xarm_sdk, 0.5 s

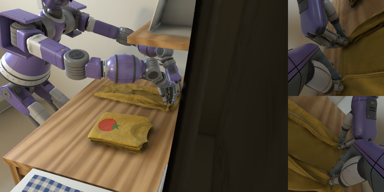R 708 -71 33, 21 -7 -98, 32 95 0, 0, tips 15 40 126, 22 53 126, 6 51 126, -12 47 122. L 730 32 30, 32 7 -95, -41 91 -7, 0, tips 15 -37 126, 21 -52 126, 8 -50 125, -13 -47 122. Base. Camera 866 -1010 592, -24 84 -49, 96 29 3
right.set_servo_cartesian([708.0, -70.5, 32.8, 179.9, 12.6, 161.4])
right.set_gripper_position(0)
right.move_thumb(15.3, 40.3, 125.7)
right.move_index(21.5, 53.0, 126.3)
right.move_middle(6.1, 50.9, 126.3)
right.move_ring(-12.5, 47.3, 121.7)
left.set_servo_cartesian([730.4, 31.9, 30.0, -176.0, 18.4, -154.7])
left.set_gripper_position(0)
left.move_thumb(15.3, -37.2, 125.6)
left.move_index(21.1, -51.7, 126.1)
left.move_middle(8.3, -50.0, 125.5)
left.move_ring(-12.6, -47.1, 121.8)
base.move(0.0, 0.0, 0.0)

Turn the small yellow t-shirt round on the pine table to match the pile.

right.set_servo_cartesian([708.1, -70.4, 32.7, 179.9, 12.6, 161.4])
right.move_thumb(19.9, 82.4, 103.0)
right.move_index(18.8, 28.3, 114.2)
right.move_middle(4.7, 37.8, 119.1)
right.move_ring(-12.5, 47.5, 121.7)
left.set_servo_cartesian([732.9, 22.6, 27.0, -173.1, 18.1, -153.8])
left.move_thumb(20.0, -79.5, 102.8)
left.move_index(18.6, -26.5, 113.8)
left.move_middle(4.8, -38.6, 118.9)
left.move_ring(-12.6, -47.3, 121.7)
base.move(0.0, -0.2, 0.0)
